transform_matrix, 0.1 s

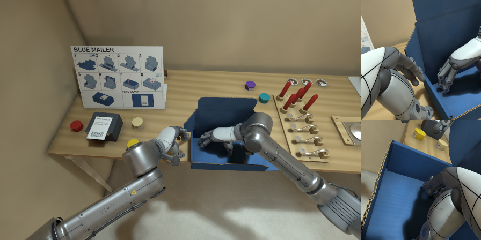R 625 156 17, -10 7 -99, 33 94 4, 104, tips 9 -9 133, 25 112 135, 6 113 135, -11 114 131. L 583 290 122, 11 -43 -89, -99 7 -16, 48, tips 13 -18 134, 25 -83 135, 6 -83 135, -11 -84 131. Base. Camera 253 273 743, 59 5 -81, 7 -100 -1
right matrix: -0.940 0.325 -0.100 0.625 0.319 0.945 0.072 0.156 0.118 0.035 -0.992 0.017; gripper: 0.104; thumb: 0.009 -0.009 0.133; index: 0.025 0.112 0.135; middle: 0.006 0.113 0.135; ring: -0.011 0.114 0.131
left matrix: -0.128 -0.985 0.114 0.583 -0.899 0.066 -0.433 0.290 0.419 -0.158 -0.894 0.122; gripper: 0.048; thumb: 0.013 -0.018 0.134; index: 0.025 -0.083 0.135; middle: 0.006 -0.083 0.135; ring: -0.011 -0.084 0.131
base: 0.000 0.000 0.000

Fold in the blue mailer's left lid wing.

right matrix: -0.936 0.332 -0.116 0.624 0.327 0.943 0.057 0.155 0.129 0.015 -0.992 0.006; gripper: 0.091; thumb: 0.010 -0.006 0.133; index: 0.025 0.113 0.134; middle: 0.005 0.107 0.137
left matrix: -0.127 -0.985 0.113 0.584 -0.899 0.066 -0.433 0.290 0.419 -0.157 -0.894 0.121; index: 0.025 -0.082 0.135; ring: -0.011 -0.083 0.131
